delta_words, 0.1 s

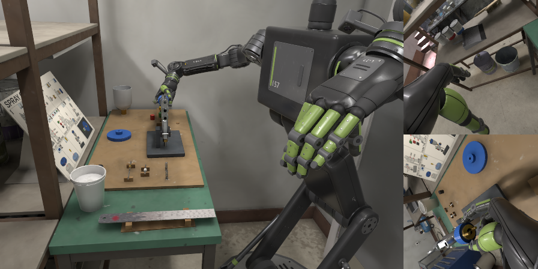R -141 357 1161, 17 -1 -99, -51 86 -9, 11, tips -4 28 124, 33 64 126, 7 44 69, -10 42 62, -22 41 56. L 177 181 365, 0 100 0, 92 0 39, 96, tips 15 12 123, 21 -106 124, 4 -106 125, -13 -107 122, -28 -104 102. Base. Camera 534, 2 40 92, 100 -4 0

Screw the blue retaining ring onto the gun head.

R right 0 tipaway 0 close 11t509506500i494494498m500500499r500500500l501500499 L right 0 tipaway 0 B500500500
